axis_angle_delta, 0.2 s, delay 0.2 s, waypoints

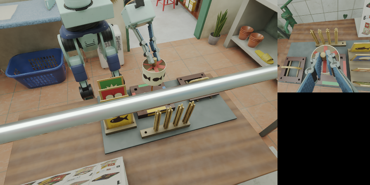R 571 154 1060, 68 7 -73, 10 -100 0, 14. Camera 978 -85 1434, -58 26 -77, 42 91 -1

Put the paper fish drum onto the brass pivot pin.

position: -0.1 -0.1 -5.3; rotation: -0.54 -0.16 -0.83 0.8; gripper: 0.0
